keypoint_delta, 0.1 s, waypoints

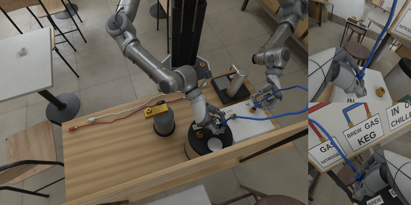R 210 630 226, 82 52 -24, -29 2 -96, 5, tips 17 36 121, 19 66 123, 7 49 68, -11 46 60. L 400 732 349, -71 55 -43, -54 -3 84, 5, tips 17 -36 122, 19 -66 123, 7 -49 68, -11 -47 60. Base. Camera 917, -7 88 46, 100 8 0

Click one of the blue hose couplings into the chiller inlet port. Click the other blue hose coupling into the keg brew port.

R500516499499501496502501505t501515494i502485493m500500499r499501500 L500517499502499497497499506t501486495i502513494m500500500r500499500 B500501500
